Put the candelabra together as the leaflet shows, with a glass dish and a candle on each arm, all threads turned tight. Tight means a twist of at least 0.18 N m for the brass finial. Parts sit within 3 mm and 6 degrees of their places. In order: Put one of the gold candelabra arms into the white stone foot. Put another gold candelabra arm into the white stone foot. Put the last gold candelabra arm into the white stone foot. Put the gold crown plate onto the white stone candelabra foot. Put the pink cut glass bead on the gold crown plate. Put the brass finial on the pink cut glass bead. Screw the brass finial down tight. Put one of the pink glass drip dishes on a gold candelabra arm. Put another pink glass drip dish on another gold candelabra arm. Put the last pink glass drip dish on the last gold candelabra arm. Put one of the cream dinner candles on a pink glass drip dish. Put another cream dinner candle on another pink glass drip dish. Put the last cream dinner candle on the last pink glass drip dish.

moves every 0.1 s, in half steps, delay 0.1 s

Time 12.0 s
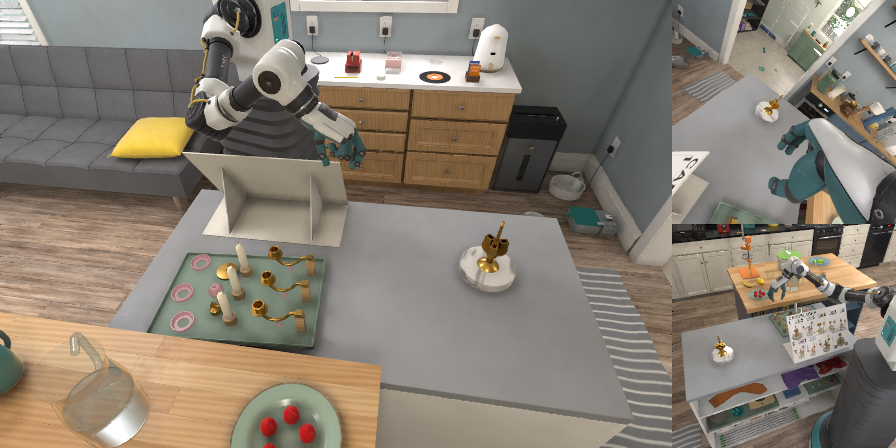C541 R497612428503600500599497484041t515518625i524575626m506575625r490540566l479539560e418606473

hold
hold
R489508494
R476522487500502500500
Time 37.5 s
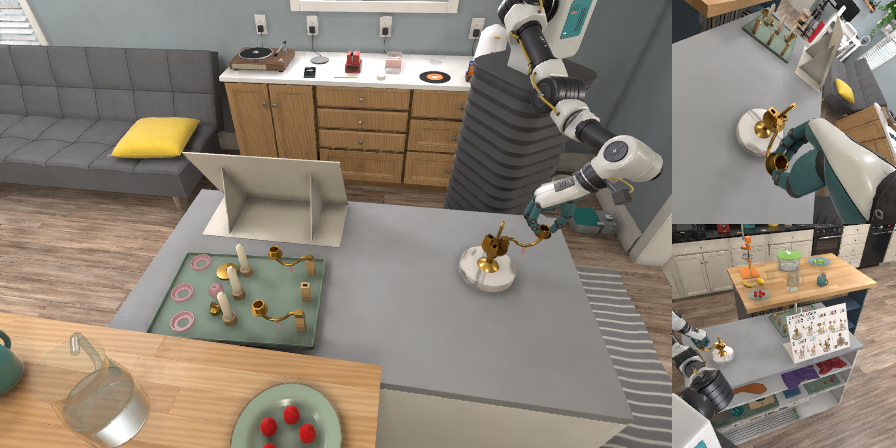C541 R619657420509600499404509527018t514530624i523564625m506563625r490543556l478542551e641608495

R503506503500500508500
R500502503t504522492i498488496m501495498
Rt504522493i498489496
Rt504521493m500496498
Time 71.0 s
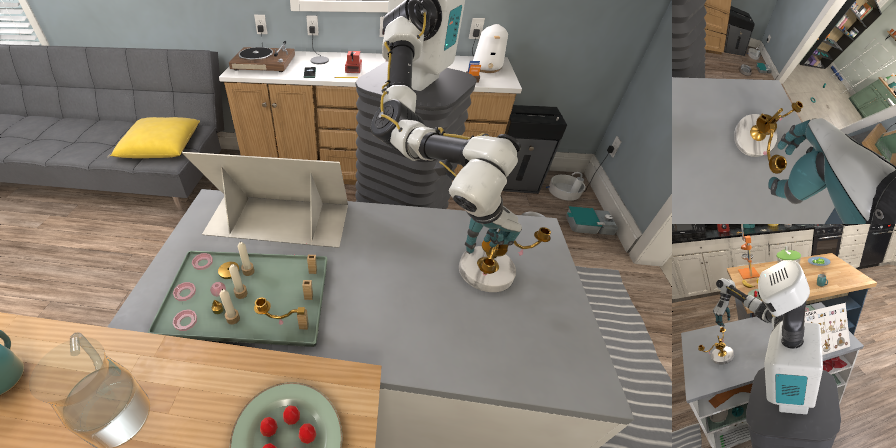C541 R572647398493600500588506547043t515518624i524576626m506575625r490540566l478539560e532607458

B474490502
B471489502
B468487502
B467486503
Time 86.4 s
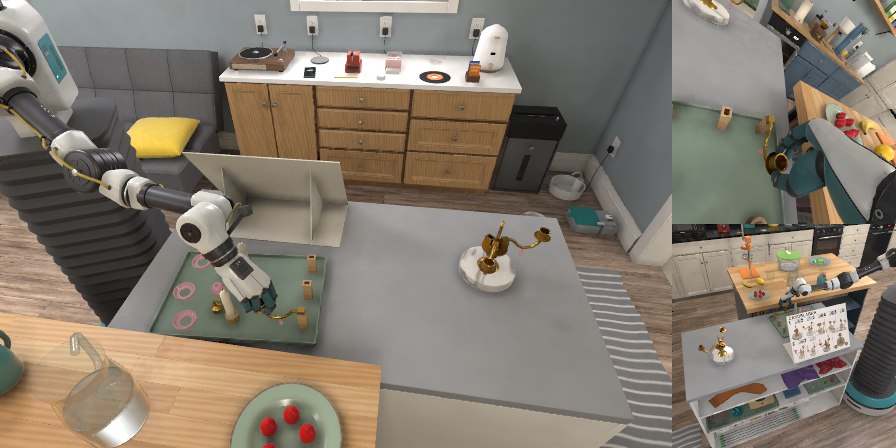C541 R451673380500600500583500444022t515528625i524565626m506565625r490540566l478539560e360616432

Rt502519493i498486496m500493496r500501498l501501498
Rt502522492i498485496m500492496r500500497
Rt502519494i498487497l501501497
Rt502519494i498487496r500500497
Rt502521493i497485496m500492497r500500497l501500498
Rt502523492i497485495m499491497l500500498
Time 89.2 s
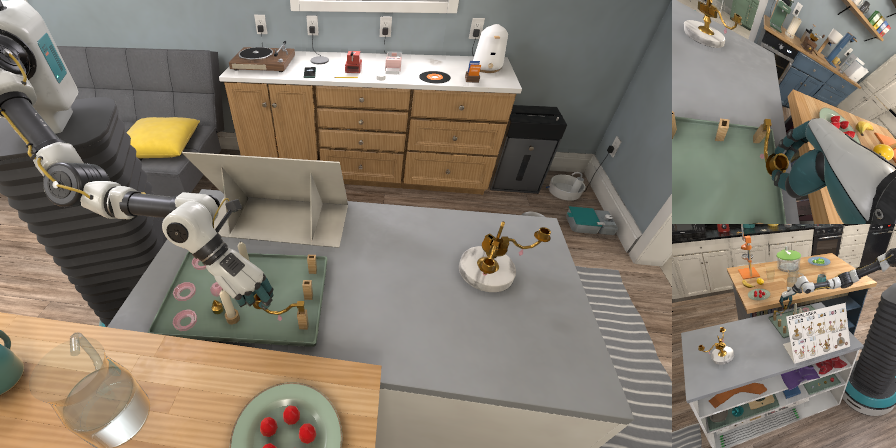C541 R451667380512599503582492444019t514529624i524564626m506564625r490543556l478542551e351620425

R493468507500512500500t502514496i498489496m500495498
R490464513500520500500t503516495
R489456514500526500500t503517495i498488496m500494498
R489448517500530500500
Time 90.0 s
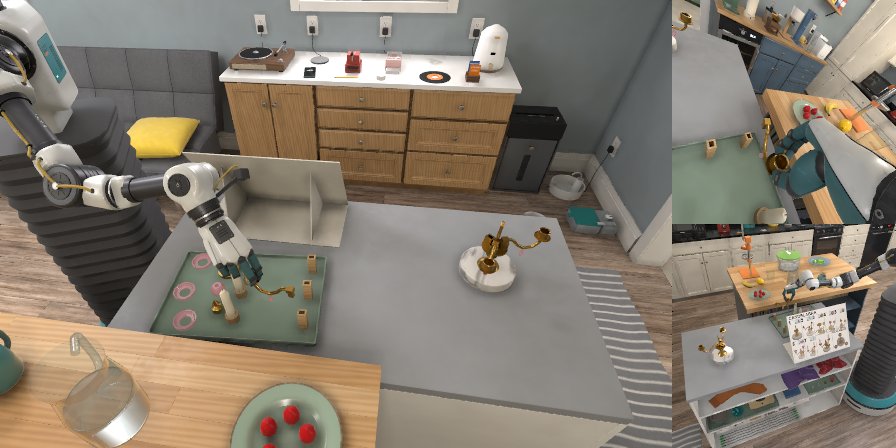C541 R448650384512599499558492419019t514530624i524564626m506564625r490543556l478542551e350621425

R487438521500538500500t503516495i498488496
R489440520500538500500
R489442520500536500500
R489450517499530501500
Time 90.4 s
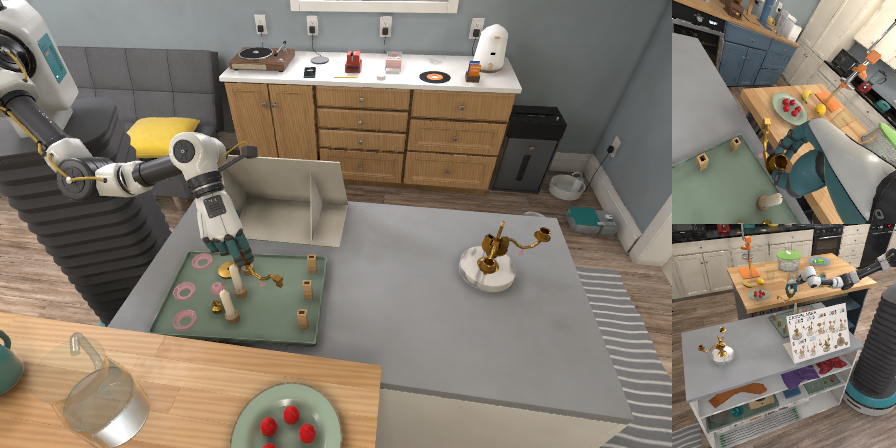C541 R446639388512599496534492406019t514530624i525564626m506564625r490543556l478542551e355620430

R489458514499526501500
R490468510501518501500
R493478507501512501500
R496486504500506500500
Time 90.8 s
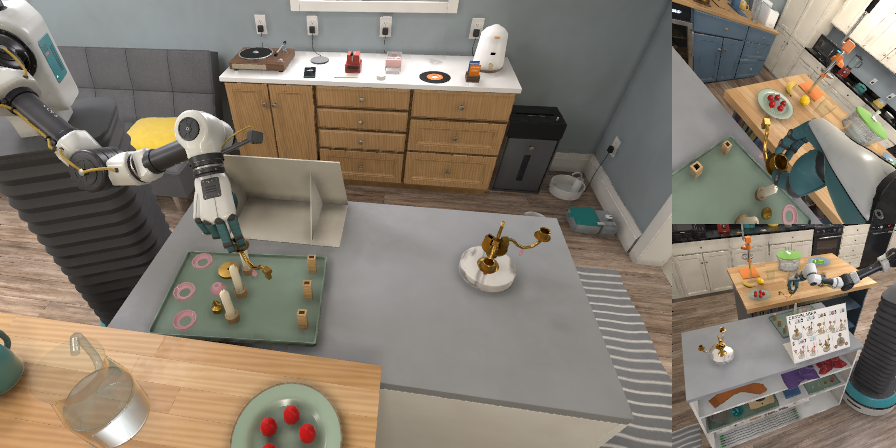C541 R444632390511599495519493402019t514530624i525564626m506563625r490543556l478542551e361617435

hold
hold
hold
Rt504515496
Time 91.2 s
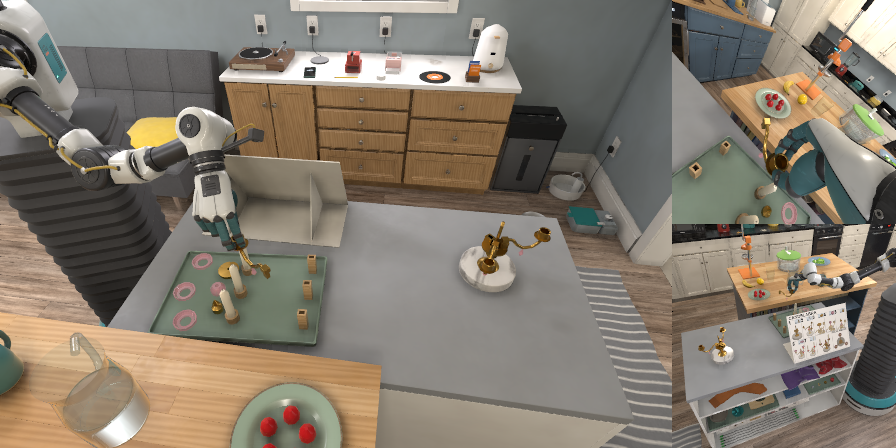C541 R444632390511599494517493402019t514530624i525564626m506563625r490543556l478542551e362617436

hold
R499494501
hold
hold
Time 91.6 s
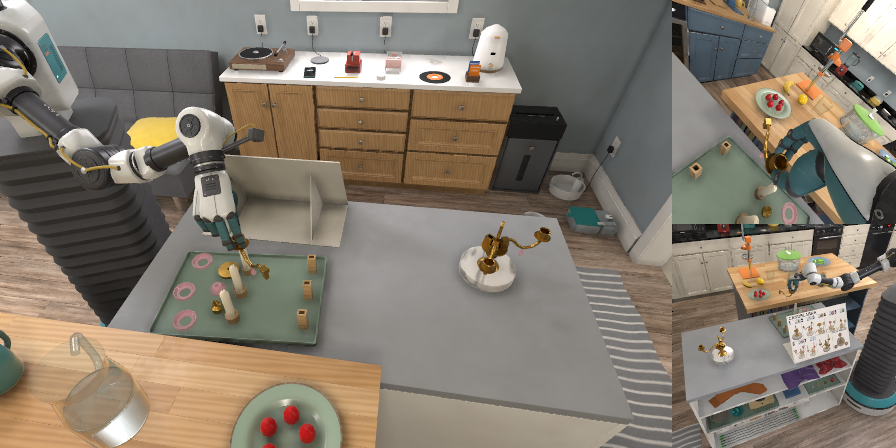C541 R445631390511599494517493402019t515529624i525564626m506563625r490543556l478542551e362617436

hold
R496496501 B501502498
B504507494
B508515487
B513524479
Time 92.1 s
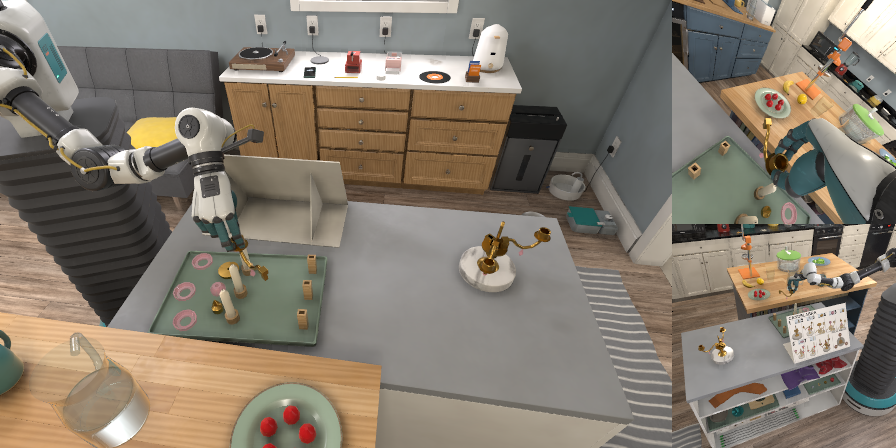C541 R444632390511599495516493402019t515529624i525564626m506563625r490543556l478542551e362617437

B517532472
B522539466
Rm500496498 B525545461
B528550456
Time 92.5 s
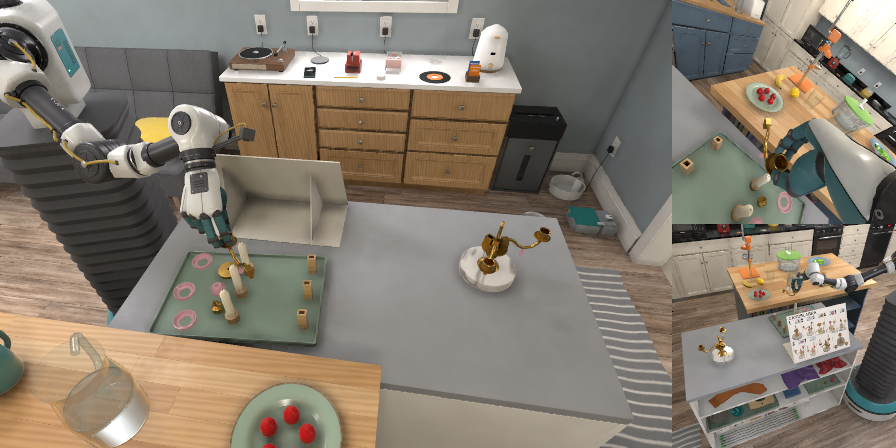C541 R437631393510599494509493401019t515529624i525564626m506563625r490543556l478542551e359617445

B531554452
B534558448
B535559446
Rt502517495i497487496m500495499 B535560446
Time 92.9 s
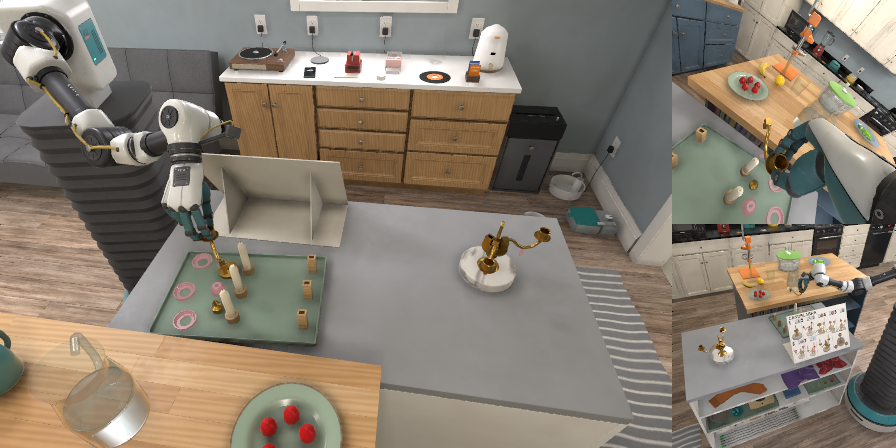C541 R426631398509599492494493400019t515529624i525564626m506563624r490543556l478542551e356617461

B535561446
B534559447
B533557449
Rt503515496m500495498 B531554452
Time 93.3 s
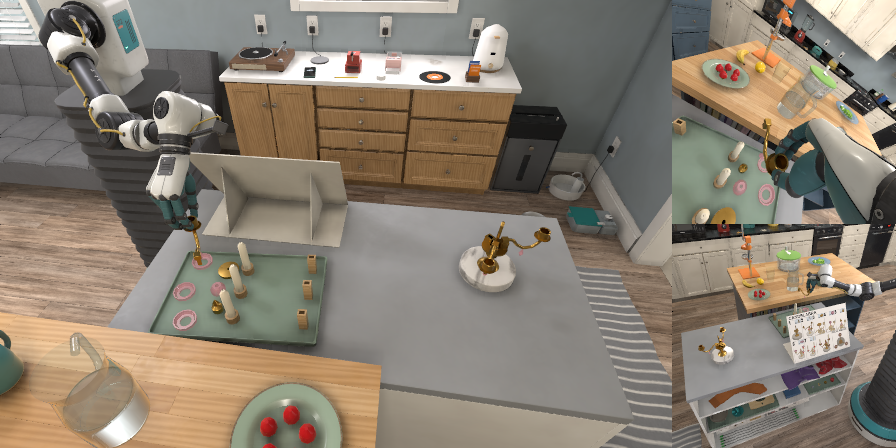C541 R415631406508599491479493403019t515529624i524564626m506563625r490543556l478542551e356616479

B528549456
Rt503514496i498488496 B525544461
Rm500496498 B521537467
B517530473
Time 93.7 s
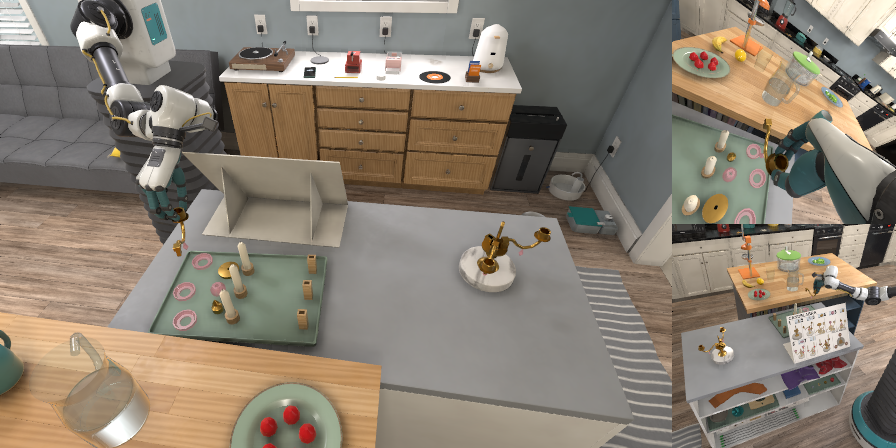C541 R407631413506599490466493406019t515529624i524564626m506563625r490543556l478542551e357616493

B512523480
B507514487
Rt502516495 B503506494
B503501500
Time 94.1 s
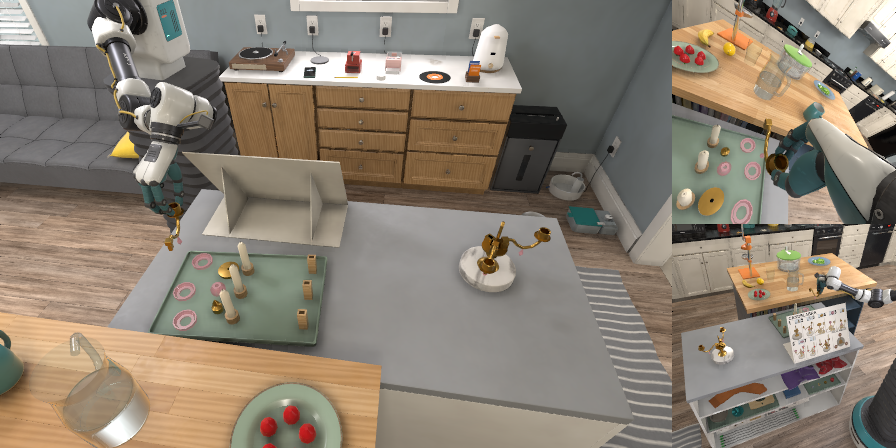C541 R403632417506599489460493409019t515529624i524564626m506563625r490543556l478542551e358616500

B506500504
B511500506
Rt503516495i498487496m500495498 B516500509
B521500511
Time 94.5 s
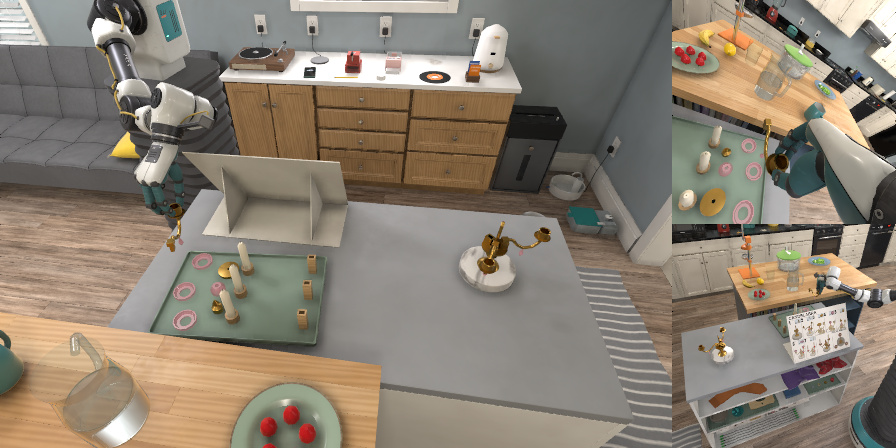C541 R404632416506599490460493409019t514529624i524564626m506563625r490543556l478542551e362616500

Rt503517495 B525500513
B530500516
B534500518
B537500519
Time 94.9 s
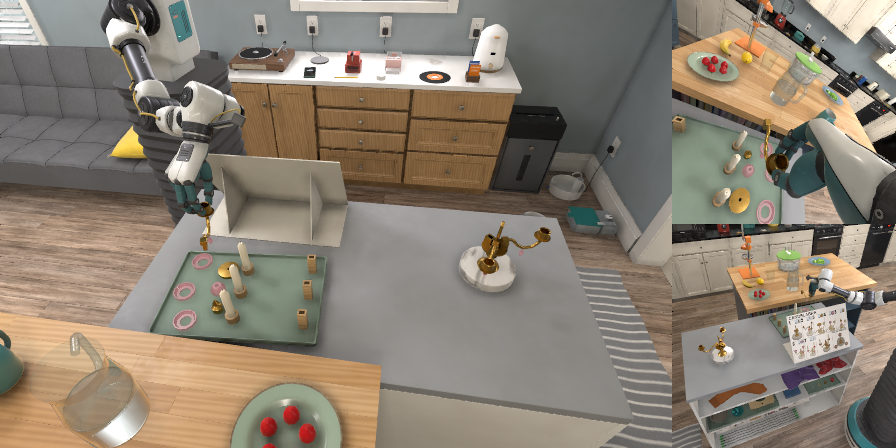C541 R421631416506599490464493407019t515529624i524564626m506563625r490543556l478542551e377617498

B540500521
B543500523
B546500524
B547501525
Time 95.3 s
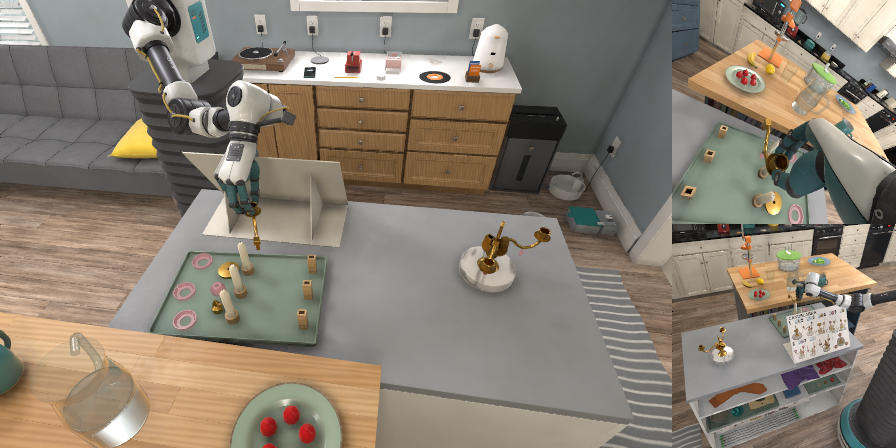C541 R451631416507599490470493405019t515529624i524564626m506563625r490543556l478542551e399617494

B548501525
B549500526
B550500526
B550501526
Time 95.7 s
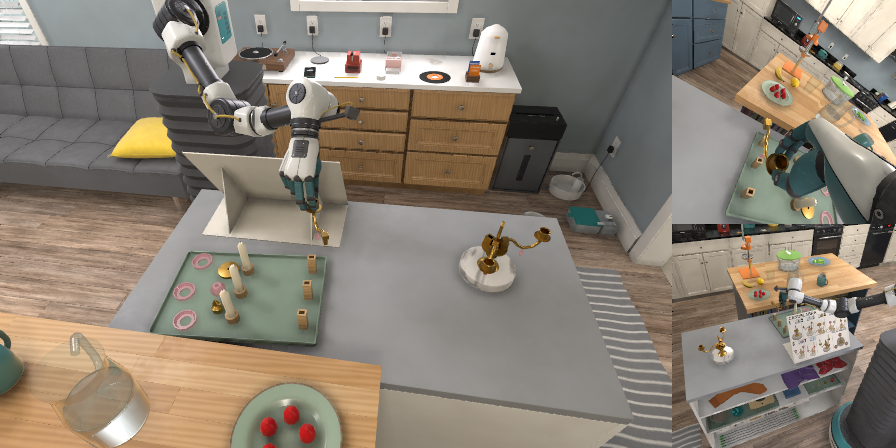C541 R486632419508599491477493403019t515529624i524564626m506563625r490543556l478542551e428617493

B550501526
B549501526
B547500525
B545500524
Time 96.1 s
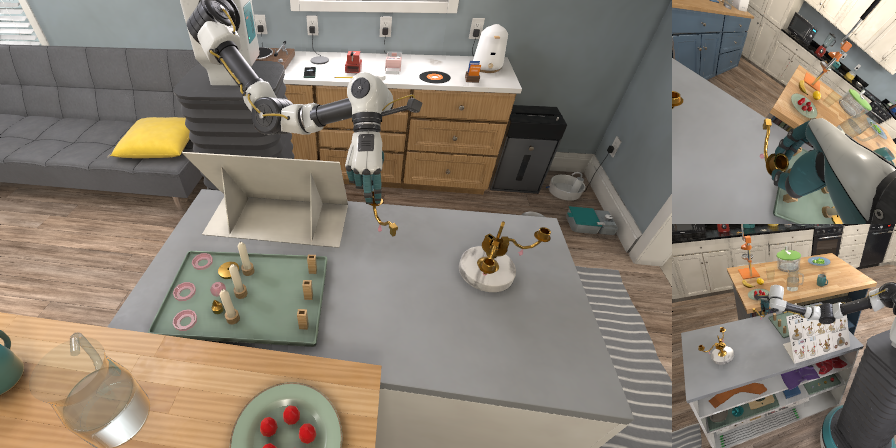C541 R521632424508599491485493401019t515529624i524564626m506563625r490543556l478542551e457617493

B543500523
B540501521
B537500519
B534500518
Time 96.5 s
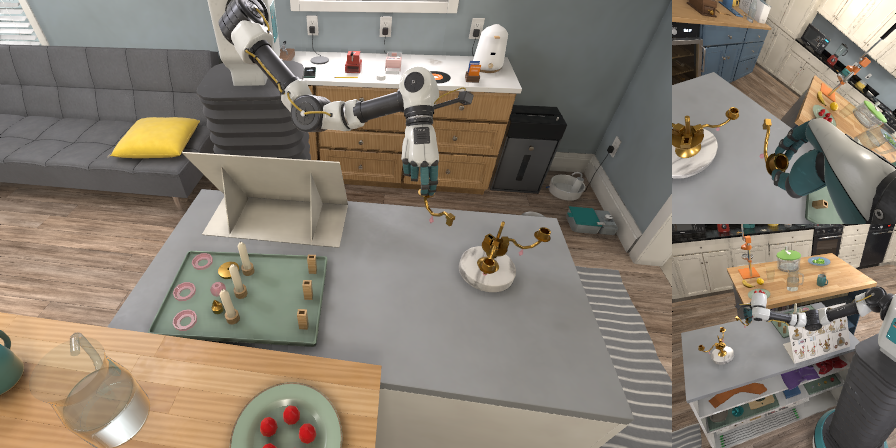C541 R550632431509599492492493401019t515529624i524564626m506563625r490543556l478542551e481617496

B530500516
B525500513
B520500510
B516500508
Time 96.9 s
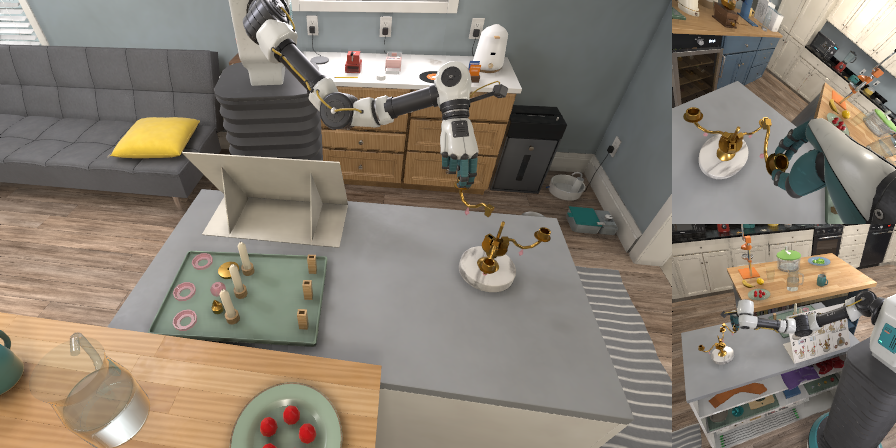C541 R569632436509599492496493400019t515529624i524564626m506563625r490543556l478542551e499617498

B511500506
B506500504
hold
hold
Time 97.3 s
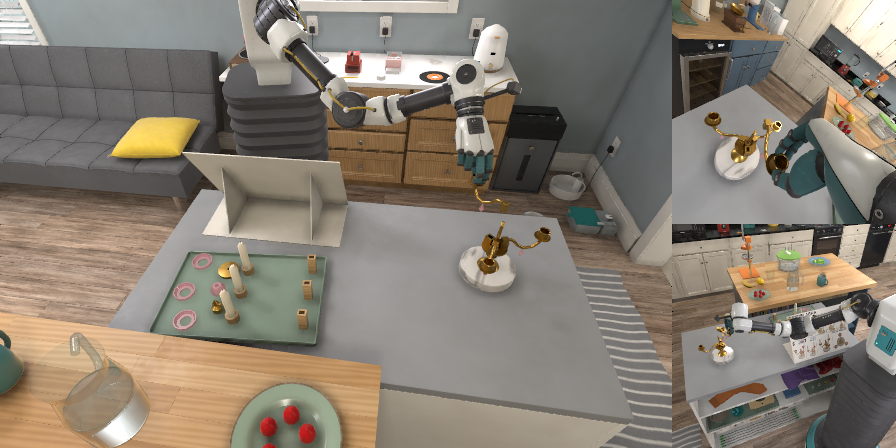C541 R579632439509599493498493400019t515529624i524564626m506563625r490543556l478542551e506617499

hold
hold
hold
R499508504506500500500
